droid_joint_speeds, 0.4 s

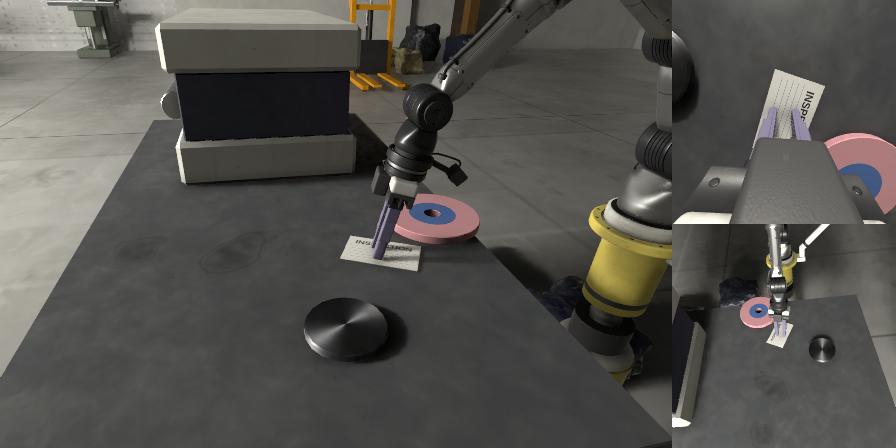R joints 3 22 27 87 -5 32 15, 500 -33 866, 21 -5 -98, -25 -97 0, 20. Camera 702 525 1239, -19 -85 -49, -98 21 2

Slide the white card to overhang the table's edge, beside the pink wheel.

[-0.20, -0.38, 0.18, 0.44, -0.12, -0.23, 0.32, 0.75]
